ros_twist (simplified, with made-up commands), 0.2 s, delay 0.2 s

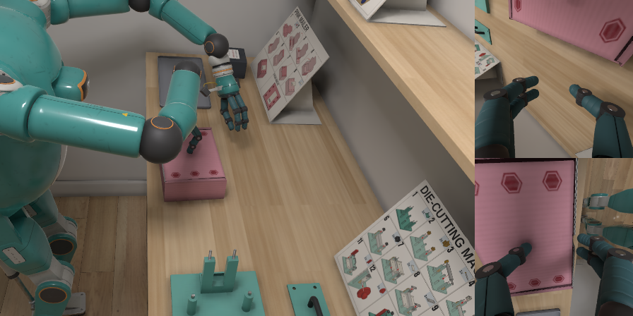R 416 -32 909, -9 0 -100, -100 -1 9, 70, tips 0 -44 145, 12 44 146, -12 44 146. L 600 39 938, 25 -52 -82, -23 79 -57, 47, tips 0 33 145, 12 -31 147, -12 -31 147. Base. Camera 292 -1074 1723, 22 75 -62, 97 -18 13

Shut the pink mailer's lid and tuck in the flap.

right_twist: {linear: {x: 0.000, y: -0.001, z: 0.005}, angular: {x: 0.00, y: -0.02, z: 0.00}}
right_gripper: {position: 0.080}
right_thumb: {thumb_x: 0.000, thumb_y: -0.010, thumb_z: 0.004}
right_index: {index_x: 0.000, index_y: 0.000, index_z: 0.000}
right_middle: {middle_x: 0.000, middle_y: 0.003, middle_z: 0.005}
left_twist: {linear: {x: 0.000, y: 0.000, z: 0.000}, angular: {x: -0.01, y: -0.01, z: 0.02}}
left_gripper: {position: 0.048}
left_thumb: {thumb_x: 0.000, thumb_y: 0.000, thumb_z: 0.000}
left_index: {index_x: 0.000, index_y: 0.000, index_z: 0.000}
left_middle: {middle_x: 0.000, middle_y: 0.000, middle_z: 0.000}
cmd_vel: {linear: {x: 0.000, y: 0.000}, angular: {z: 0.00}}
